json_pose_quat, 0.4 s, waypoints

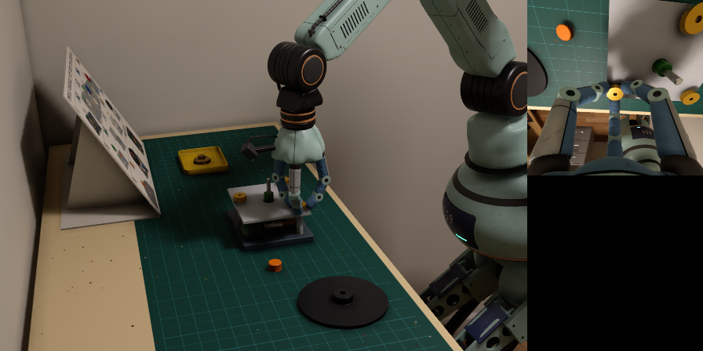R 466 210 75, -1 -1 -100, -43 -90 1, 19, tips 0 -17 146, 15 9 146, -16 8 146. Base. Camera 779 1306 621, -20 -90 -40, -97 23 -3
{"arm": {"position": [0.466, 0.210, 0.075], "rotation": [0.005, 0.976, -0.219, -0.003], "gripper": 0.019, "thumb": [0.000, -0.017, 0.146], "index": [0.015, 0.009, 0.146], "middle": [-0.016, 0.008, 0.146]}, "base": [0.000, 0.000, 0.000]}

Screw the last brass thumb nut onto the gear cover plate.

{"arm": {"position": [0.466, 0.210, 0.076], "rotation": [0.006, 0.908, -0.419, -0.001], "gripper": 0.026, "thumb": [0.000, -0.021, 0.146], "index": [0.018, 0.010, 0.147], "middle": [-0.018, 0.009, 0.146]}}
